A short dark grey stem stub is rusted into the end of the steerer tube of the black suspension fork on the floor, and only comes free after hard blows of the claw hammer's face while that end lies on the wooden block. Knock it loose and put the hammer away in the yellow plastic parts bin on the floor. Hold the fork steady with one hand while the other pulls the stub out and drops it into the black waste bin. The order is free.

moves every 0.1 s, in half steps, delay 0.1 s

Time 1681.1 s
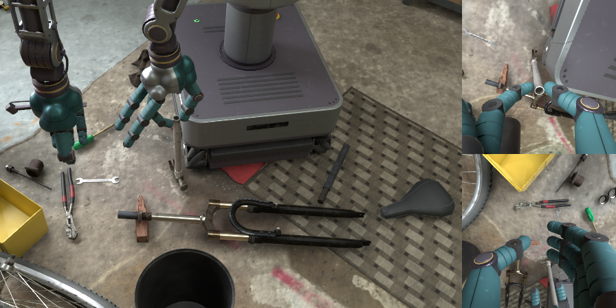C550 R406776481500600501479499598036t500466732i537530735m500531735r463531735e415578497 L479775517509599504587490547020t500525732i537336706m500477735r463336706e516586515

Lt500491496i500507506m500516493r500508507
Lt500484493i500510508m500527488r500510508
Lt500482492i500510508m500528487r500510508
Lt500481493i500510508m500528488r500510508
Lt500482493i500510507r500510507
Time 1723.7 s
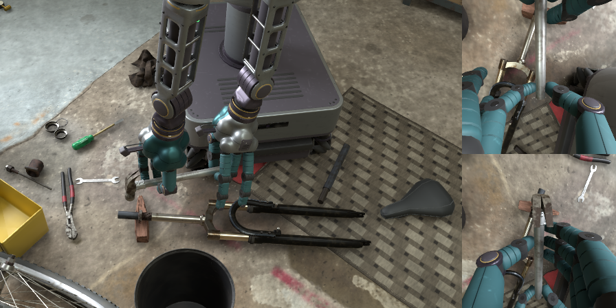C550 R470798472487599504463492593014t500477731i537520735m500520735r463520734e494601477 L512803491476597491463500593015t500527731i537375732m500483733r463375732e543608508

hold
hold
R502492501500500500500
hold
hold
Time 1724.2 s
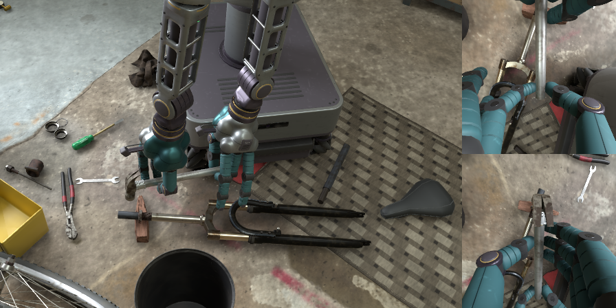C550 R471798472487599504463491593014t500477731i537520735m500520735r463520734e494601477 L512803491476597491463500593015t500527731i537375732m500483733r463375732e543608508

hold
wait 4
R500496500t500514495i500489496m500492497r500493498
Rt500506498i500496498m500497499r500497499
Rt500499500i500501500m500501500r500501500
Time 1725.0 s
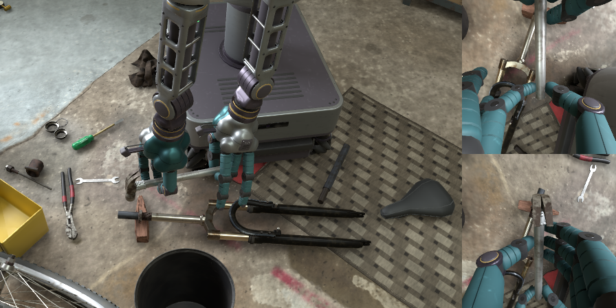C550 R471798472487599504463491593015t500477732i537520735m500520735r463520734e493601477 L512803491476597491463500593015t500527731i537375732m500483733r463375732e543608508

hold
Rt500499500i500502500m500502500r500502500
Rt500500499i500502500m500502500r500502500
Rt500493500i500508500m500508500r500507500
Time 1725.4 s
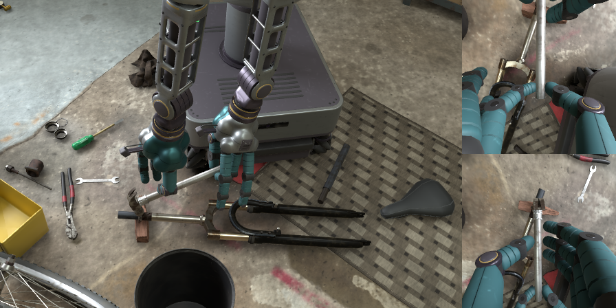C550 R470798472487599504463491592018t500475732i537522735m500521735r463521734e493601477 L512804491476597491463500593015t500527731i537375732m500483733r463375732e543608508

Rt500492500i500509500m500509500r500509500
hold
R501496503
hold
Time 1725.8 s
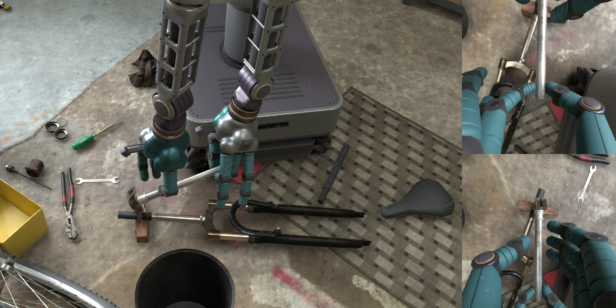C550 R470798472487599504463491592034t500468732i537530735m500530735r463530734e494601477 L512804491477597491463500593015t500527731i537375732m500483733r463375732e543609508

hold
hold
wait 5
R498508504502500494500t500501500i500499499m500499499r500499500
R496516505503500488500
